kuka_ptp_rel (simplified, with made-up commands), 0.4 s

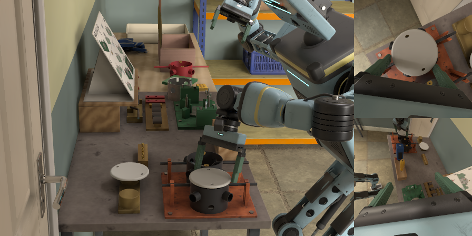R joints 65 81 23 134 -54 85 -24, 324 -281 1171, 45 62 -64, 89 -24 40, 110. L joints 133 50 -103 115 -105 90 107, 522 280 914, 27 25 -93, 67 -74 -1, 109. Torso joints 362. Camera 950 1637 1630, -21 -91 -37, -98 22 2

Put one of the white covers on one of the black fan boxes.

L: PTP_REL {A1 -0.80, A2 -0.01, A3 -0.30, A4 -0.04, A5 -0.84, A6 -0.56, A7 0.24}
L: GRIP(104.1)
